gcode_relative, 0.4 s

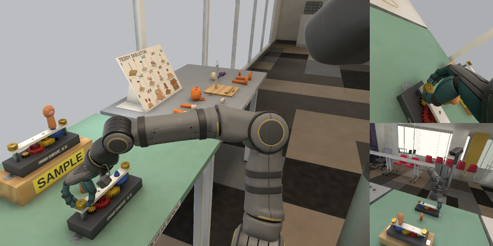R 466 84 92, 1 0 -100, 95 30 1, 24, tips 14 26 103, 19 62 105, 5 63 104. Base. Camera 39 429 548, 37 -82 -44, -91 -41 0

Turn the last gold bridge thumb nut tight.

G91 G1 X6.0 Y-0.3 Z-0.2 A0.0 B0.3 C10.9 S36.9
M100 (thumb) -2.5 -22.8 5.6
M100 (index) 1.4 6.0 1.8
M100 (middle) -0.1 4.5 3.1
